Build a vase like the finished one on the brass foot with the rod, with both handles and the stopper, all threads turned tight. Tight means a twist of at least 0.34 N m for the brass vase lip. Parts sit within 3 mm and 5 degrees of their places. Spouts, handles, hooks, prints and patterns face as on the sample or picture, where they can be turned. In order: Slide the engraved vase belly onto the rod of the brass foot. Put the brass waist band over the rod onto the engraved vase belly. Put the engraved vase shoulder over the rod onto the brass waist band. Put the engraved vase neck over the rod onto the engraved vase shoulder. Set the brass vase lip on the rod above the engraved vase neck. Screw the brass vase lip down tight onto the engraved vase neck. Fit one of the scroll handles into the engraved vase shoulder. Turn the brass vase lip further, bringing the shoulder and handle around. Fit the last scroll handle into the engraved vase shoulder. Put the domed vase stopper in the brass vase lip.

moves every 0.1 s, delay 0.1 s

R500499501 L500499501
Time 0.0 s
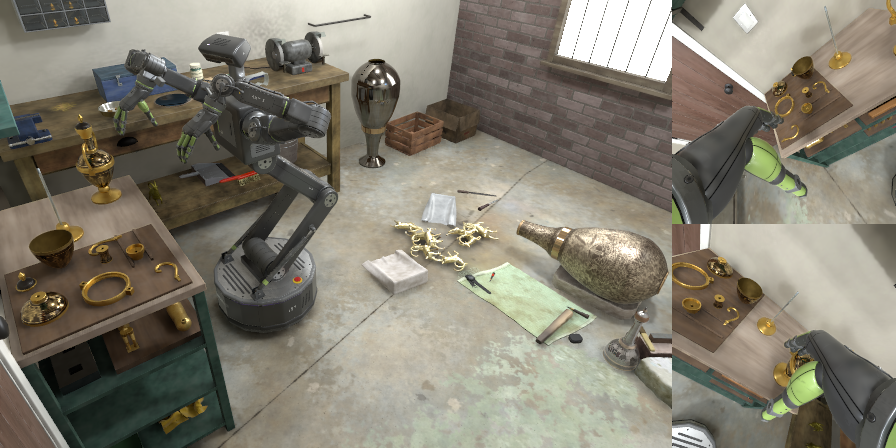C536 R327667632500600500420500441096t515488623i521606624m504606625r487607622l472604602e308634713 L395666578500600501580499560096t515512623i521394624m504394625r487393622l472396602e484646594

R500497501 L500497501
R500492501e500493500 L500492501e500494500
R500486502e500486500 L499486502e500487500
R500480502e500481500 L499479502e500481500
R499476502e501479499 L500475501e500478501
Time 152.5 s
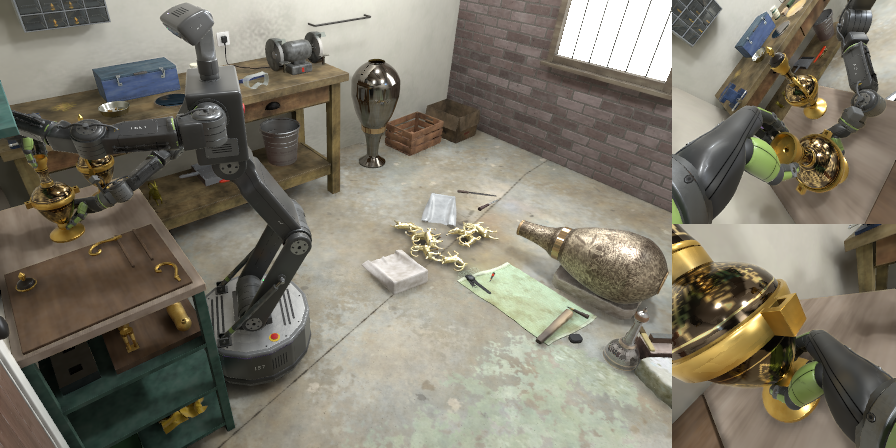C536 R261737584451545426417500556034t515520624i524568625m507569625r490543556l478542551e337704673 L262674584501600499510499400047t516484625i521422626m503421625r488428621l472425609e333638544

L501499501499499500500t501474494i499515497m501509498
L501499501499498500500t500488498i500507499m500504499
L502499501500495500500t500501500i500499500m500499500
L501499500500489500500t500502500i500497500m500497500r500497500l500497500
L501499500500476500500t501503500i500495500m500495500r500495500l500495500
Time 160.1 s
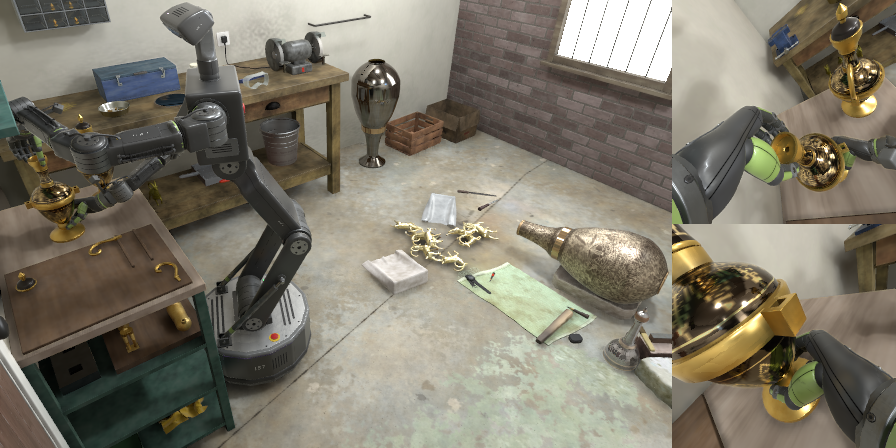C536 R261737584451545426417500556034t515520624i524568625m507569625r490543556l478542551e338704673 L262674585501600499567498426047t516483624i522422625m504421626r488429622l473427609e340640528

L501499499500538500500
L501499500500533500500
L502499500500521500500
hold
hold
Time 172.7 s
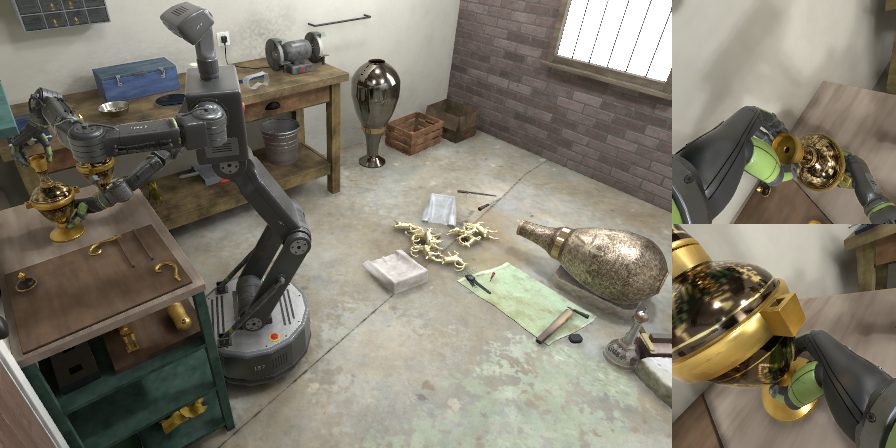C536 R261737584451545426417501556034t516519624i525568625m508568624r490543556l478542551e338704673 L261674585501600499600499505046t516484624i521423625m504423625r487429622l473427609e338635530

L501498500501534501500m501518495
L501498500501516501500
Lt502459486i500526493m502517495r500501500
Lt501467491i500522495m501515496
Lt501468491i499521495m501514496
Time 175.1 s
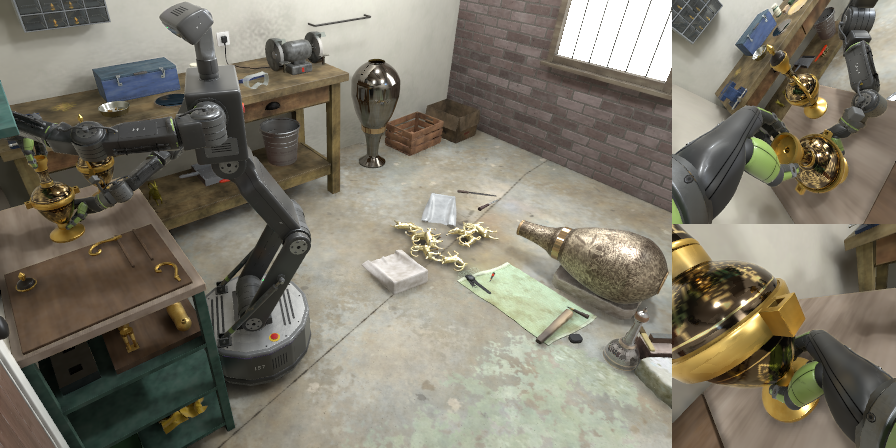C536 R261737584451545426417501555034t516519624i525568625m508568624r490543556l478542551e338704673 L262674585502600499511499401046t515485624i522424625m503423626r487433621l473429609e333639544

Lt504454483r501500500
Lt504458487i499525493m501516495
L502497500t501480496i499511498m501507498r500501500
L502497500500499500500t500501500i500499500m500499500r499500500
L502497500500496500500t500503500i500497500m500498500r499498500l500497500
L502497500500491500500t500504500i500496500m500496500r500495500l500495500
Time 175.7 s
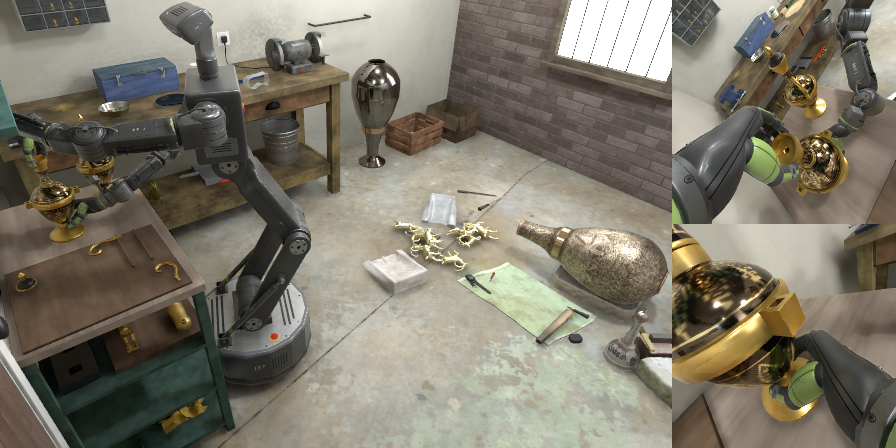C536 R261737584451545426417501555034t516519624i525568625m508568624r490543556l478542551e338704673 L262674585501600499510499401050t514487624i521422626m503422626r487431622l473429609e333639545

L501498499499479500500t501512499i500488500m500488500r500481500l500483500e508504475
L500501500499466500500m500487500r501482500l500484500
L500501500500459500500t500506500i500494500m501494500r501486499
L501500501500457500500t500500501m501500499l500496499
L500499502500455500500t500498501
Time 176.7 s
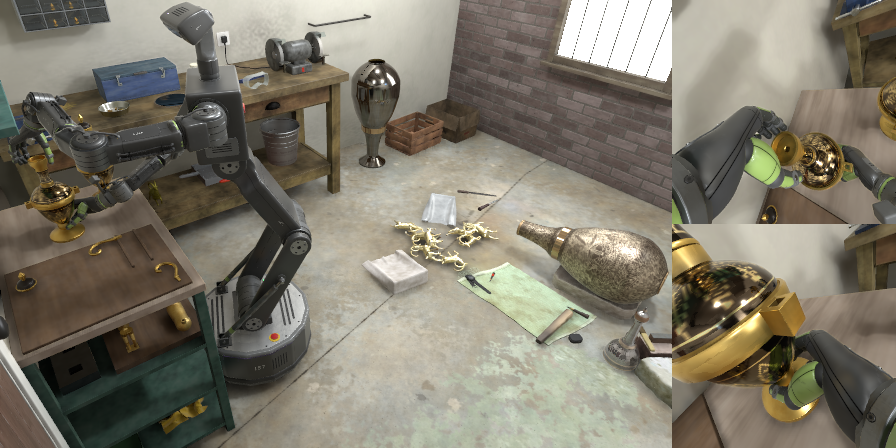C536 R261737584451545426417501555034t516519624i525568625m508568624r490543556l478542551e338704673 L262674585501600499600499491069t515495624i521411626m504412625r488411621l472409609e340638528

L499499501500447500500t500497500i500501500m500502500r500503500l500502500e484485537
L499499500499447500500t500495500i500504500m500505500r500505500l500505501
L500499499499449500500t500495500r500506500l500505500
L501499500500461500500t500495500i500504500m500505500r500505500l500505500
Ri496478493 L501499500500478499500t500495500i500504500m500505500r500505500l500504500
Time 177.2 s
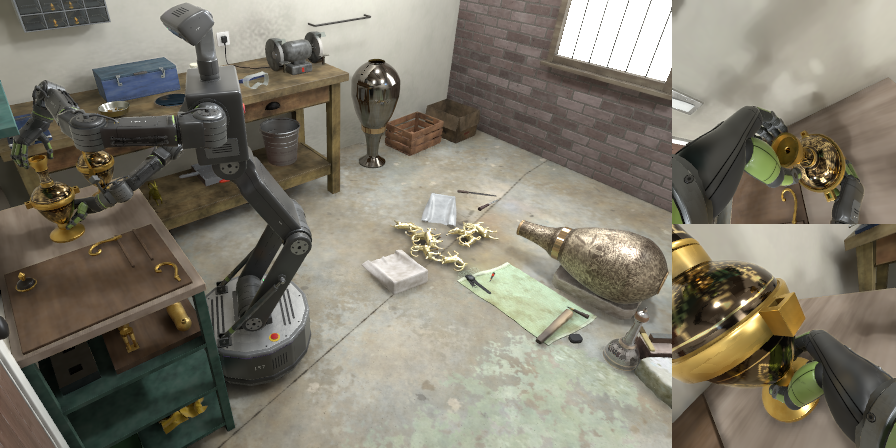C536 R261737584451545425417501555034t516519624i525568625m508568624r490543556l478542551e338705673 L261673585500600499566501575061t515491624i521415626m504416625r488416621l472415609e332633546

L502500499500492499500t500495500i500504500m500505500r500505500l500505500
Lt500496500i500505500m500505500r500505500l500505500
L501500499500502500500t500496500i500505500m500505500r500505500l500505500e500498499
L501499500500504500500t500501500i500505500m500499500r500505500l500505500e500496498
L501499500500518500500i500505500r500505500l500505500e504498482
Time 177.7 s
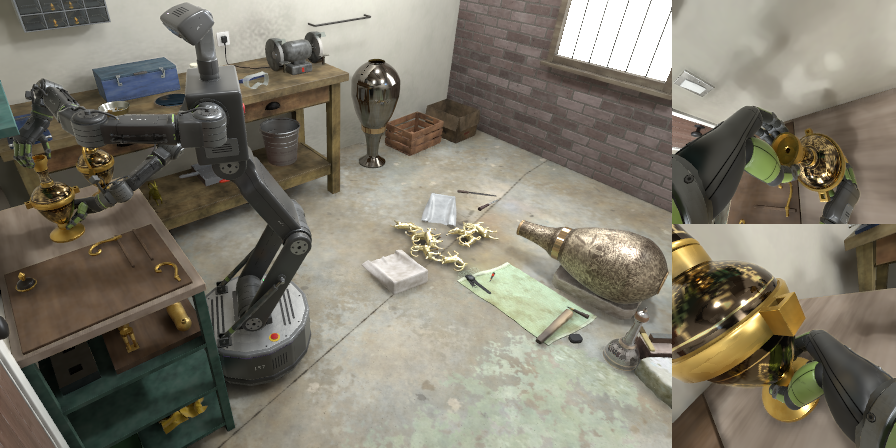C536 R261737584451545426417501555034t516520624i525568625m508569624r490543556l478542551e338704673 L261673584500600499558501582050t515487624i521421626m504421625r488424621l472422609e331633552

L501499501500538500500t500489499i500506499m500504499r500503500l500502500
L502499501500550500500t502470494i499515497m500509498
L503499500501553500500t504455485i499523494m500513497
L503499500501554499500t504455484i499525494m500513497e516507463
L503499500500553500500t503455483i499528492m501516496r500502500l500502500
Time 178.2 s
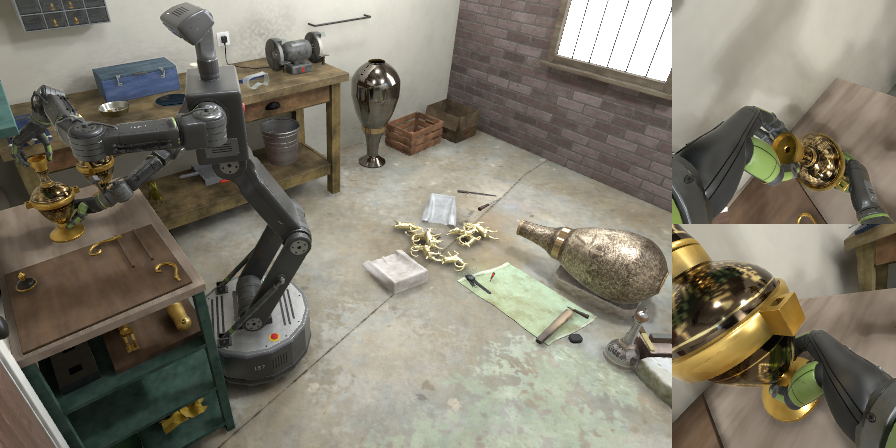C536 R261737584451545426417501556034t516520624i525568625m508569624r490543556l478542551e338704673 L261674585501600499598499520046t517483624i521422625m504421625r488427621l472425609e336635535

L502499500501538501500
L501499500501516500500m501517496
hold
L500499500500500500500
hold
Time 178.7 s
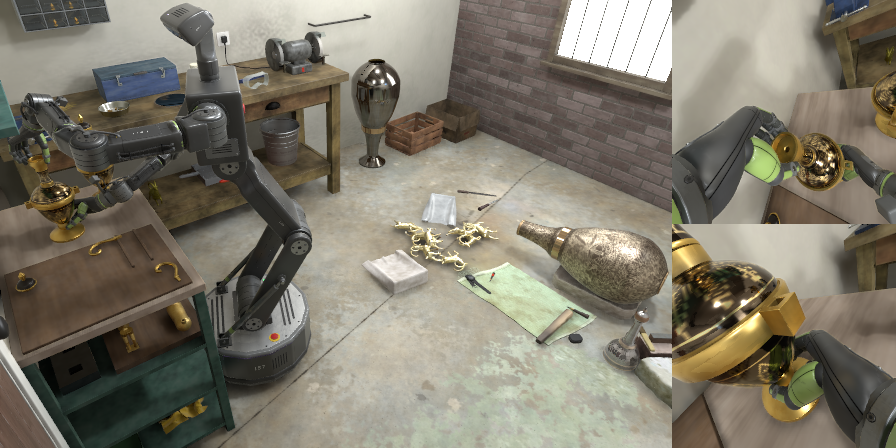C536 R261737584451545426417501556034t516520624i525568625m508569624r490543556l478542551e338705673 L262674585501600499597499475046t517482624i520422625m504421625r488428621l472427609e341637527

Lt502458484i500528493
L501499500500504500500t500465489i500523495m501514497
L501499501500510500500t499469491i500521495m501513497
L501499500500522499500
L502499500500536499500t501467491
L502499500501543500500t502461487i499524494m500515496
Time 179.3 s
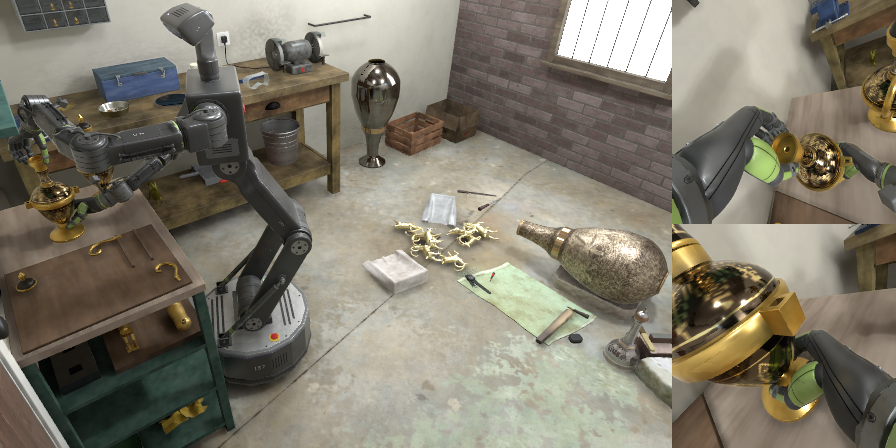C536 R261737584451545426417501556034t516520624i525568625m508569624r490543556l478542551e338705673 L262674585501600498591498459047t515483624i521422625m504421625r488429621l472427609e341639526

L502499500501545500500t503457485i499526494m500516496
L502499500500545500500t504455483i499527493m500517496
L502499500500541501500r500506499
L501499500500537501500
L501499500500529500500
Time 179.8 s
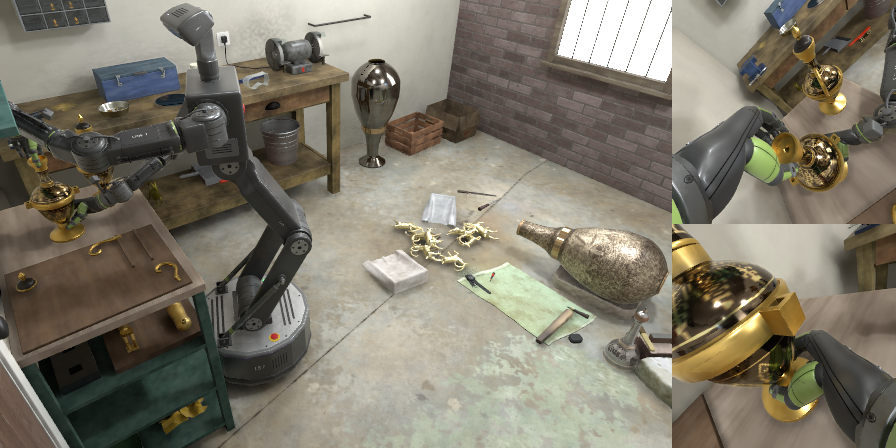C536 R261737584451545426417501556034t516520624i525568625m508569624r490543556l478542551e338705673 L262674585501600499536499407046t515483624i521422625m503421625r488429621l472427609e336642535

L502499501499515500500
Li499527493r500502500
hold
hold
L501498500t502473494i499515497m501509498r500501500
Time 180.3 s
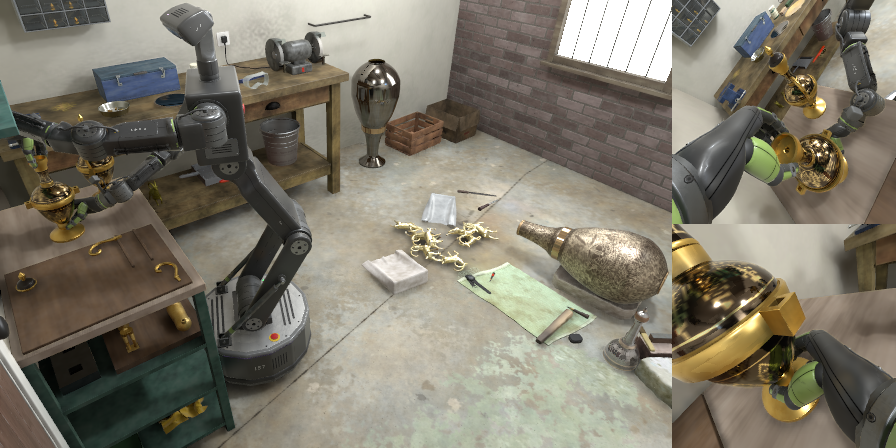C536 R261737584451545426417501556034t516520624i525568625m508569624r490543556l478542551e338705673 L262674584501600499510499400046t515483624i521423625m503422625r487430622l472427609e333639545

L501498500500499500500t500497500i500501500m500501500
L501498501500495500500t500502500i500498500m500498500r500498500l500498500
L501499500500489500500t500503500i500496500m500496500r500496500l500495500e505503483
L501499500499476501500t501509499i500491500m500491500r500487500l500487500
L501499500499463500500t501514499i500487500m500487500r500482500l501486500
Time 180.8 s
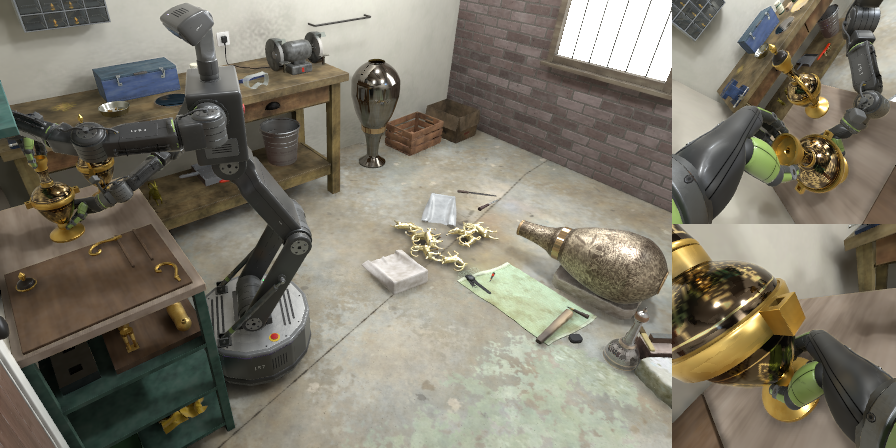C536 R261737584451545426417501556034t516520624i525568625m508569624r490543556l478542551e338705673 L262674585501600499517499402052t514487625i521421625m503420626r487429622l472425609e334639542

L501500501500457500500t501509500i500493500m500493500
L500499501501455501500t500502500m500499500
L500499502501455501500l500498499
L500499502500454500500e502495495
L500499502500452500500t500499500
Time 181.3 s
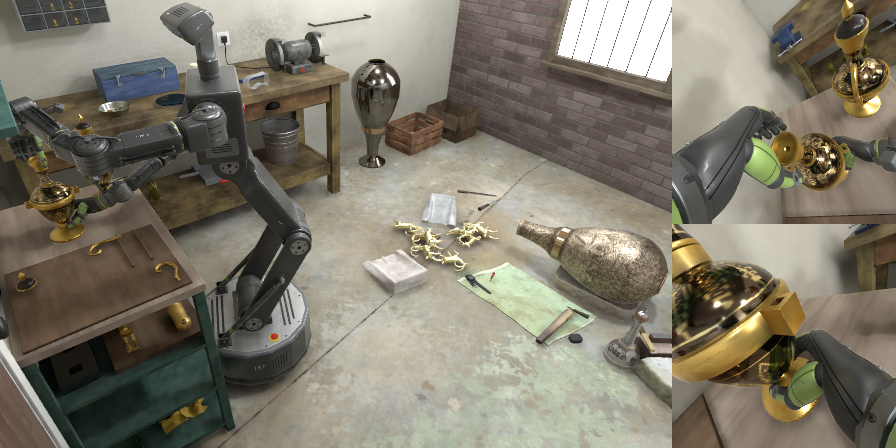C536 R261737584451545426417501556034t516520624i525568625m508569624r490543556l478542551e338704673 L262674585501600498580499441071t515496624i521411626m503411626r487411622l473411609e341640526

L499500501500451500500
L498498501500449500500m501500500
L499499501500448500500r501500500e485488532
L499499500500448500500t500494501i500504500m500505500r501505500l499501500e484485539
L499499499500447500500l499501500
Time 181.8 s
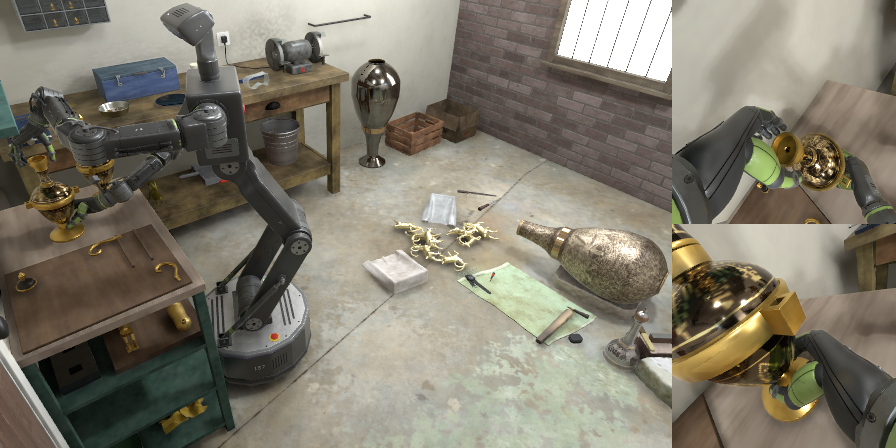C536 R261737584451545426417501555034t516520624i525568625m508569624r490543556l478542551e338705673 L261674585501600499596500528070t515496624i521411626m504411626r487411622l473413610e337636535

L500499499500452500500t500495500i500504500m500505500r500505500l499501499
L502500500499468499500t500497500i500504500m500505500r500505500l499498499
L502500500499484499500i500505500m500505500r500505500l499497498
Lt500497500i500505500m500506500r500505500l499496498
L501499499500500500500t500496500i500505500m500506500r500505500l499492498
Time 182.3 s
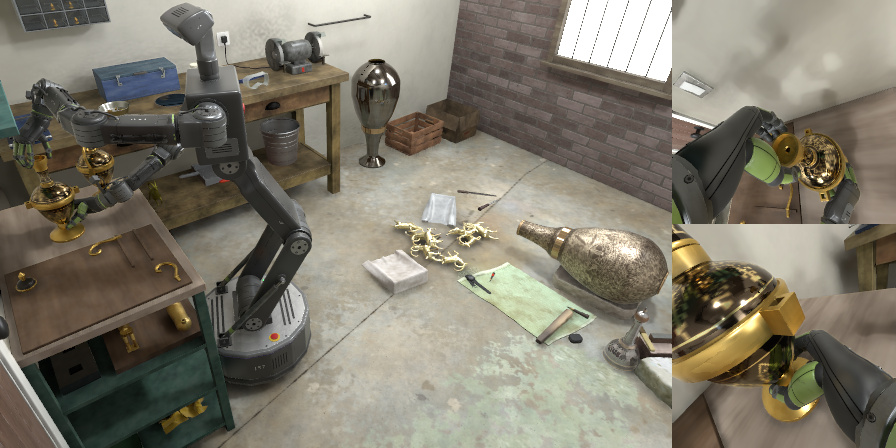C536 R261737584451545425417501555034t516520624i525568625m508569624r490543556l478542551e338705673 L261673585501600498557501582056t515489625i521417626m504419626r488419622l473418611e331633553

L501499500500503500500i500505500m500501500r500505500
L501499501500508500500t500501500i500505500m500500499r500505500
L501500501501526500500t500499500i500501500m500502499r500505500
L502500501501544500500t501480497i500510498m500508498e512503456
L503499500501552500500t503463490i499519496m501512497l500501500
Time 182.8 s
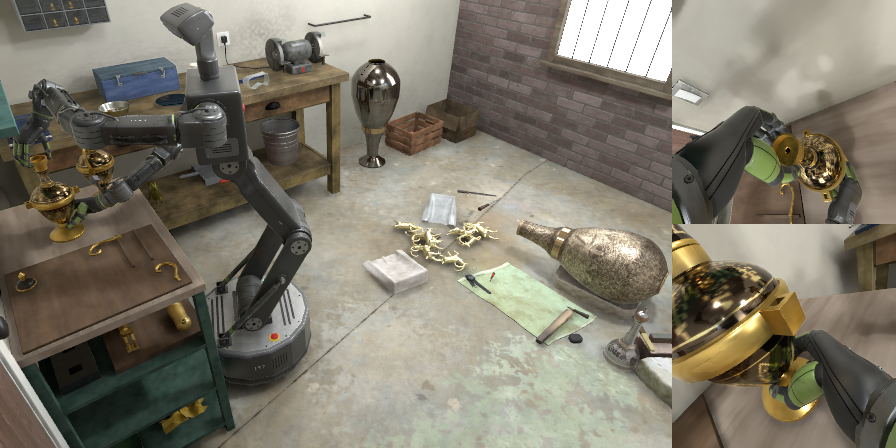C536 R261737584451545425417501555034t516520624i525568625m508569624r490543556l478542551e338705673 L261674585500600498570501571051t515488625i521422626m504421625r488426622l472410609e332633548

L503499500500554500500t504454484i499525494m501515496l500502501
L503499500500553500500t503457485e515509467
L502499500501548500500t502456484i499528493m501518496r500502500l500502501
L501498500501529500500
L501498500501510500500m501519495l501500500
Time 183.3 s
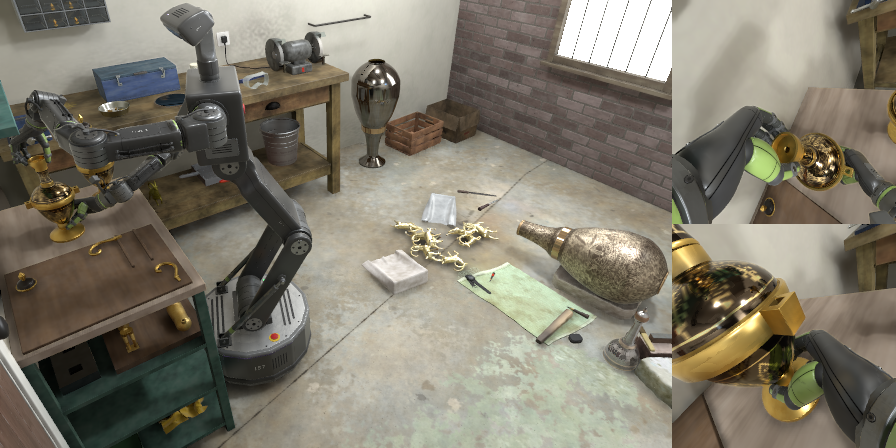C536 R261737584451545426417501556034t516520624i525569625m508569624r490543556l478542551e338705673 L262674585501600498599499484046t517483624i521422625m504422625r488428622l472412610e340637528

hold
L501499500500500500500t501460486i500526493m501517495
L501499500500501500500t500468490i500522495m501515496r500505499l500499500
L501499501500506500500t500469491i499521495
L502499501500514499500
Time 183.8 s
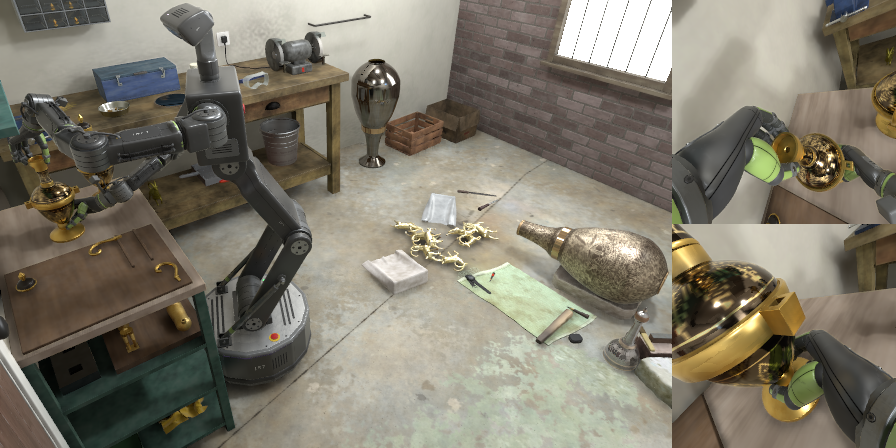C536 R261737584451545426417501556034t516520624i525568625m508569624r490543556l478542551e338705673 L262674585500600499597499475046t516483624i522422625m504422626r488430622l473412610e341638527

L502499500500528499500t501465490i499521495m500515496r500501500
L503499500500540500500t502459486i499525494m500517495
L503499499500545500500t503455483i499527493m501518495
L502499499500546500500
L502499500500543500500
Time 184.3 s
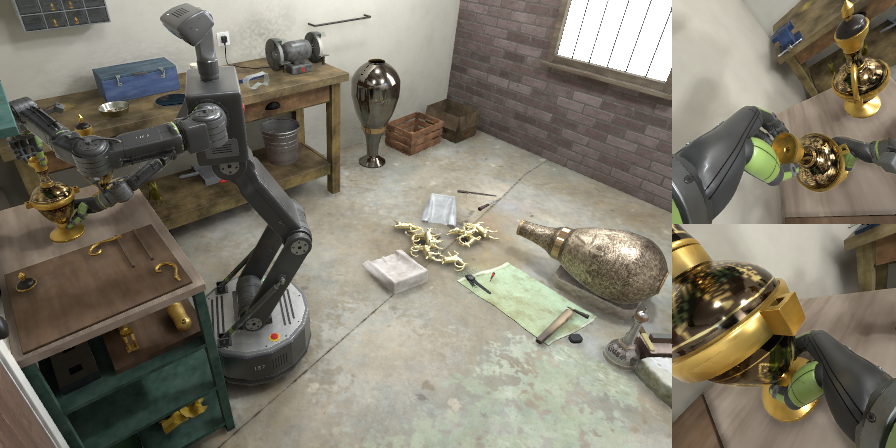C536 R261737584451545426417501556034t516520624i525568625m508569624r490543556l478542551e338705673 L262674585501600498569498428046t515483624i521423625m503422626r487431622l473412610e340642528

L502499500500538500500
L502498500500535500500
L502498500500524500500
hold
hold
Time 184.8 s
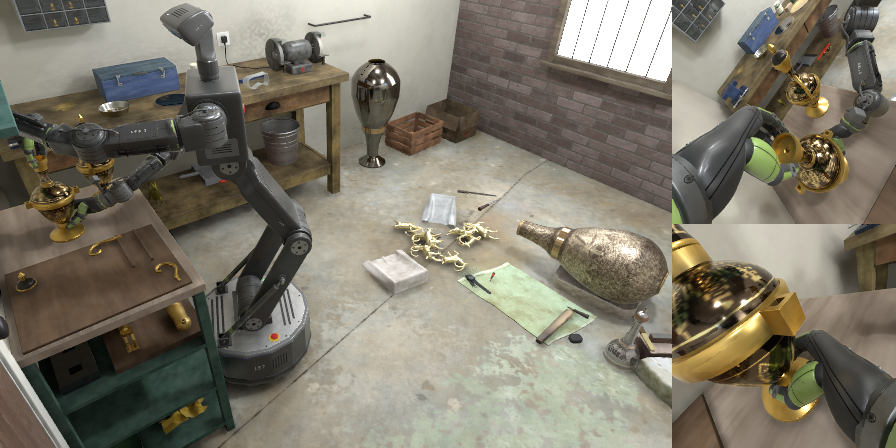C536 R261737584451545426417501556034t516520624i525568625m508569624r490543556l478542551e338705673 L262674584501600499512499401046t515483624i521423625m504422626r487431622l473412610e333640544

hold
Lt502472493i499517497m500511497
L502498501499499500500t500495500i500503500m500502500r500501500l500499500
L502498501500495500500t500502500i500498500m500498500r500498500l500498499
L501498500500489500500t500503500i500496500m500496500r500496500l500496499e505502485
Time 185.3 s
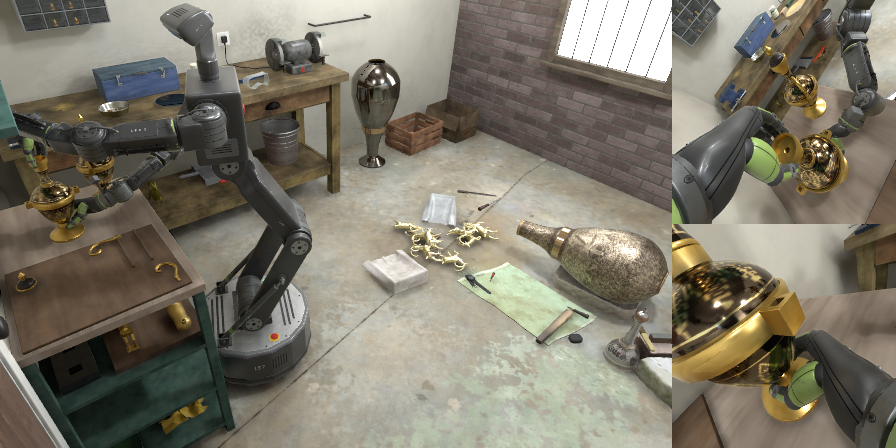C536 R261737584451545426417501556034t516520624i525568625m508569624r490543556l478542551e338705673 L262674585501600499510499401047t515485624i521423626m504422626r487431622l473412610e333639545

L501499500499476500500t501508499i500492500m500492500r500492500l500493497
L500499500499463500500t502513499i500486500m500487500r500485500l500490496
L500500500500457500500t501509500i500492500m500493500r500485500l500493497
L500499501500456501500t500503500r500489499l500499500e513495474
L500500502500455501500i500502499m500502499l500504502
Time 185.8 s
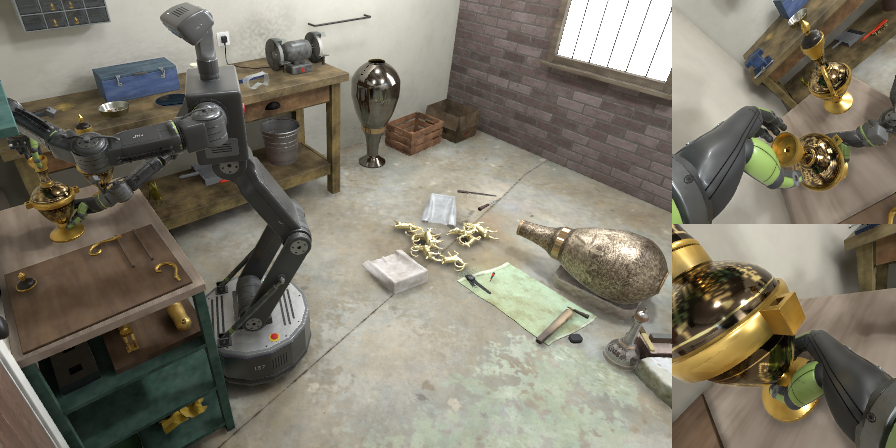C536 R261737584451545426417501556034t516520624i525569625m508569624r490543556l478542551e338704673 L262674585501600498557498418072t515497624i521410626m504410626r487416622l473402606e338642531

L500499502501454500500t500498500r500498500l500506503e502498494
L500499502501453500500l500505502
L499499501500450500500
L499498501500449500500
L499499501500448500500
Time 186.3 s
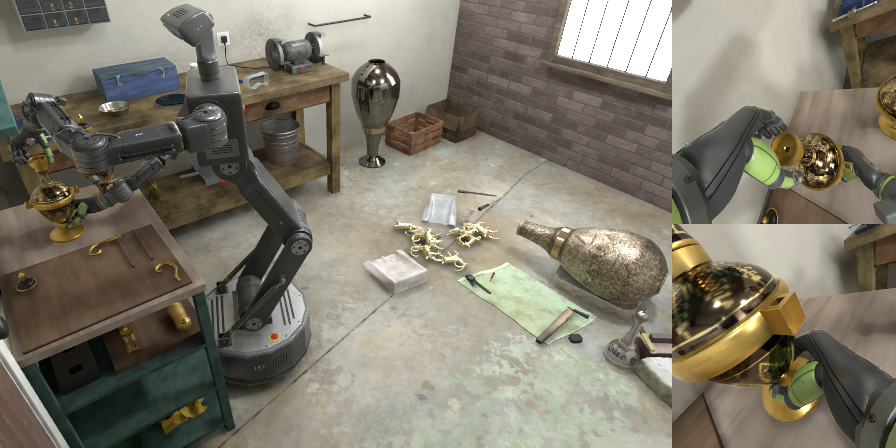C536 R261737584451545426417501556034t516520624i525569625m508569625r490543556l478542551e337705673 L262674585501600499599499490069t515496624i521412625m504412625r487410622l472408608e340638528

L499499500499448500500t500494500i500507500m500505500r500505500l500507501e484488539
L499499500499447500500
L500499500500452500500t500494500i500507500m500505500l500506500
L502501500500468499500t500495500i500506500m500505500r500505500l500504500
L502500499500484499500t500495500m500505500r500505500l500504500
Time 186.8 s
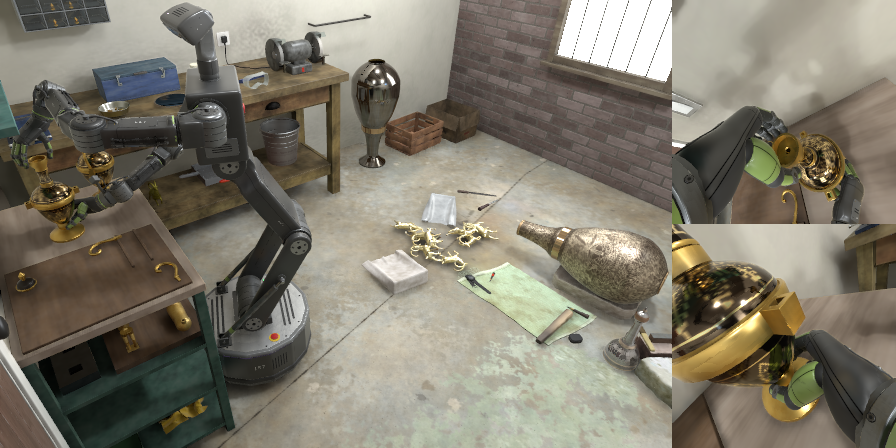C536 R261737584451545425417501555034t516520624i525568625m508569625r490543556l478542551e338704673 L261673585500600499567501574058t515490624i521419625m504416625r487415622l473416609e332634548

Lt500495500i500501500m500505500r500505500l500505500
L501499499500500500500t500496500i499499500m500505500r500505500l500505500
L501499500500502500500t500499500i499501500m501500500r500506500l500504500e500495500
L501499500500508500500t501481497i499511499m500504499e502498492
L502499501500526500500t502464491i500520497m500509498
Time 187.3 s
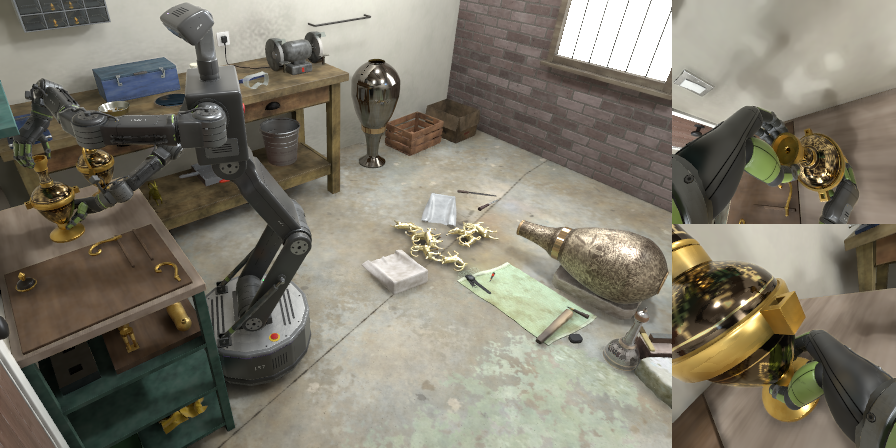C536 R261737584451545425417501555034t516520624i525569625m508569625r490543556l478542551e338705673 L261673585500600499557501582051t515486624i521420625m504421625r487423622l472423609e331633552

L502500500500544500500t504455485i500524495m500513497e512503457
L502499500500552500500t503457485i500525495
L502499499500554499500t503456483i499527493m501516496r500503500l500503500
L502500500501554499500m501517496
L501499500501548500500i499528493e513510475
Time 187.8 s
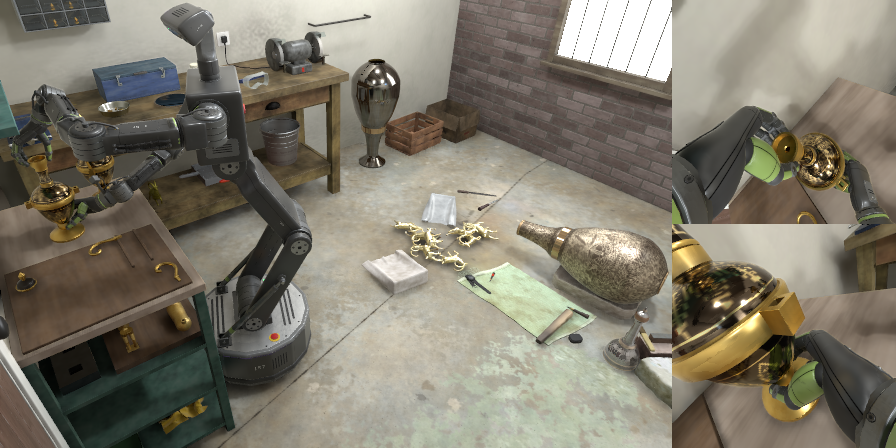C536 R261737584451545426417501556034t516520624i525569625m508569625r490543556l478542551e338705673 L262674585501600498598499521046t516482624i522421625m504420625r487426622l472424609e337635534

L501499500501530501500i499528493
hold
hold
L500499501500501500500
L500500501500506500500
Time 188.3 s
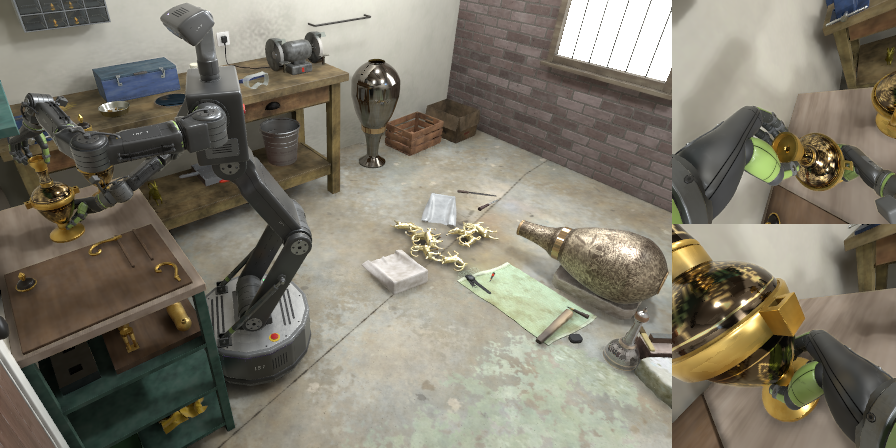C536 R261737584451545426417501556034t516520624i525569625m508569625r490543556l478542551e338705673 L262674585500600499597499476046t517482624i521421625m504421625r487428622l472426609e340638527

L500500501500513500500
L501500500500527499500
L501500500500539499500
L501500500500545500500
L502499500500546500500
